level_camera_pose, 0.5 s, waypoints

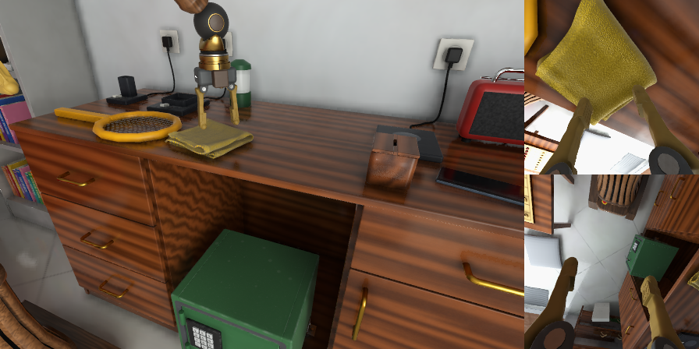R -312 66 279, 0 100 0, 37 0 93, 100. L -102 216 674, 1 100 1, 91 -2 42, 65. Camera 1043, 1 48 88, 100 -1 0
R422517320500600500537500593100 L474554418501600501591498542065

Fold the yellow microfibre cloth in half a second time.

L472551408502600504563495577056
